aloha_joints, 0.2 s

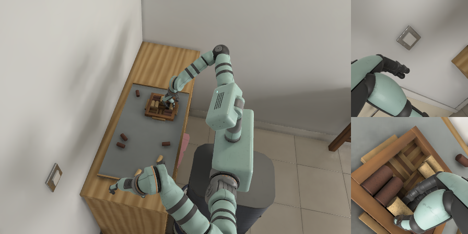R joints 77 102 -94 125 87 -57 64, 380 -386 40, -37 -2 -93, 93 -2 -37, 17, tips 13 23 105, 18 53 106, 4 53 105. L joints 29 125 18 103 147 -98 59, 404 353 455, 0 0 -100, -100 0 0, 81, tips 13 10 103, 18 -89 104, 3 -90 105. Torso joints 205. Base. Camera 242 696 1367, 6 -60 -80, -98 -18 7
[0.508, 2.177, 0.321, 1.792, 2.562, -1.707, 1.026, 1.00, 0.013, 0.010, 0.103, 0.018, -0.089, 0.104, 0.003, -0.090, 0.105, 1.349, 1.787, -1.639, 2.176, 1.523, -0.992, 1.111, 0.21, 0.013, 0.023, 0.105, 0.018, 0.053, 0.106, 0.004, 0.053, 0.105, 0.205, 0.000, 0.000, 0.000]

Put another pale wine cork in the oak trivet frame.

[0.509, 2.177, 0.321, 1.792, 2.562, -1.708, 1.026, 1.00, 0.013, 0.010, 0.103, 0.018, -0.089, 0.104, 0.003, -0.090, 0.105, 1.344, 1.784, -1.641, 2.177, 1.515, -0.989, 1.116, 0.03, 0.014, 0.032, 0.103, 0.017, 0.046, 0.104, 0.004, 0.051, 0.104, 0.205, 0.000, 0.000, 0.000]
